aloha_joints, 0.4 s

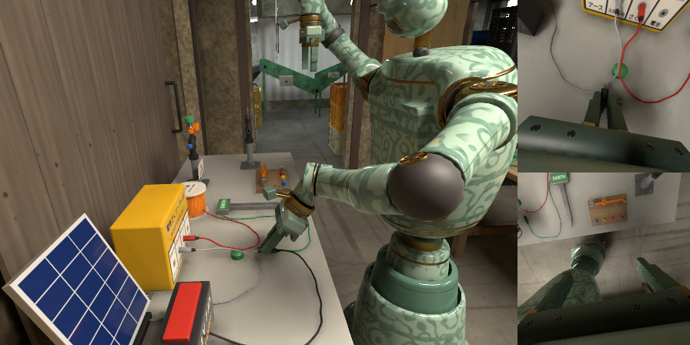R joints 165 59 -108 118 -97 140 -172, 308 -272 433, 0 0 -100, 0 -100 0, 110. L joints 89 44 -108 120 56 -79 111, 512 168 46, 57 -5 -82, -8 -100 0, 13. Torso joints 286. Base. Camera 571 813 499, -7 -93 -37, -100 9 -4
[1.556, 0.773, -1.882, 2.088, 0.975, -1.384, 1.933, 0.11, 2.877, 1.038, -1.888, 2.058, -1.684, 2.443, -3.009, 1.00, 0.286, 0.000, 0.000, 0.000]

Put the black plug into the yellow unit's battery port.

[1.600, 0.538, -1.804, 1.810, 1.138, -1.373, 1.835, 0.00, 2.877, 1.038, -1.888, 2.059, -1.684, 2.443, -3.009, 1.00, 0.286, 0.000, 0.000, 0.000]
